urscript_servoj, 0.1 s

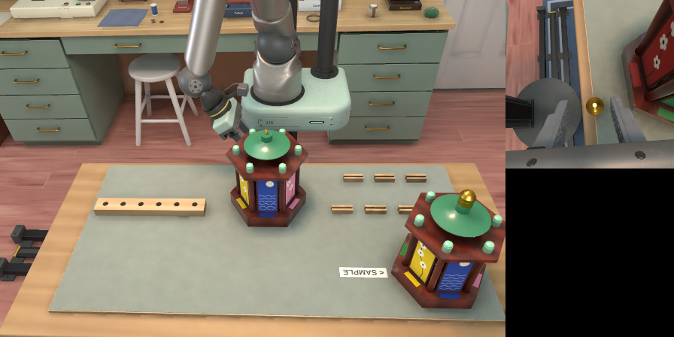R joints 24 19 -16 142 41 52 -163, 287 -70 89, 1 56 -83, 100 -3 0, 46. Torso joints 519. Camera 1188 8 820, -74 -6 -67, -5 100 -4
servoj([0.4149, 0.3237, -0.2794, 2.4775, 0.7141, 0.9009, -2.8475])
rq_move(148)
set_torso([0.519])

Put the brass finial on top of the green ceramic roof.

servoj([0.4243, 0.3939, -0.2486, 2.4657, 0.7569, 0.8787, -2.9114])
